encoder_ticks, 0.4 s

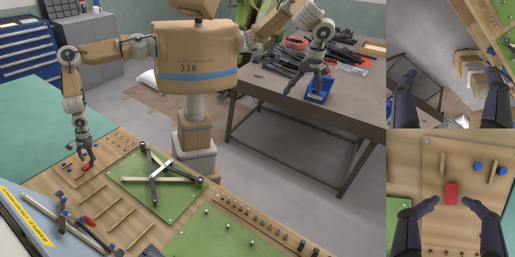R joints 61 88 -104 95 -41 -11 -128, 226 -594 43, 9 -10 -99, -73 -68 0, 41, tips 0 -29 146, 0 29 147. L joints 142 14 -146 70 -75 58 -142, 446 308 445, 0 0 -100, 0 -100 0, 126, tips 0 75 146, 0 -74 147. Torso joints 607. Base. Camera 1147 -311 900, -76 20 -61, 24 97 3
2740,3045,859,3125,1577,1924,589,41,0,-29,146,0,29,147,3659,2209,385,2848,1195,2713,436,126,0,75,146,0,-74,147,607,0,0,2048

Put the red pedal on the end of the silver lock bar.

2738,3046,859,3127,1583,1918,596,41,0,-29,146,0,28,147,3659,2209,385,2848,1195,2713,436,126,0,75,146,0,-74,147,607,0,0,2048
